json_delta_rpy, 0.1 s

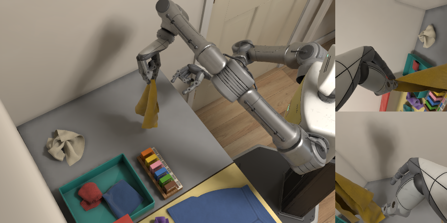R 581 -18 184, 54 76 -35, 82 -57 2, 34, tips 13 16 134, 16 85 136, 7 47 81, -11 43 71. L 668 113 358, -31 60 -73, -83 -55 -10, 0, tips 17 -43 134, 18 -59 135, 7 -49 68, -11 -47 60. Base. Camera 452 919 1504, 9 -52 -85, -96 -26 6

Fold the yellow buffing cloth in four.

{"right": {"position": {"x": -0.2, "y": 1.8, "z": 0.3}, "rotation": {"roll": 0.2, "pitch": -0.3, "yaw": -0.3}}, "left": {"position": {"x": -0.9, "y": 0.5, "z": 0.6}, "rotation": {"roll": 0.3, "pitch": 0.0, "yaw": 0.2}}}
